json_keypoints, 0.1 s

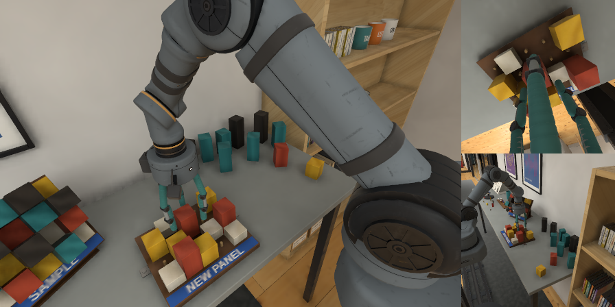R 493 245 89, 0 0 -100, 24 -97 0, 72. Base. Camera 89 398 557, 65 -49 -57, -63 -77 -5
{"arm": {"points": [492.6, 245.1, 209.4, 481.7, 289.8, 89.4, 503.7, 200.2, 89.4]}, "base": [0.0, 0.0, 0.000]}

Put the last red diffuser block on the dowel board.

{"arm": {"points": [492.5, 245.1, 214.4, 481.7, 289.8, 94.4, 503.6, 200.2, 94.5]}, "base": [-0.1, 0.0, 0.000]}
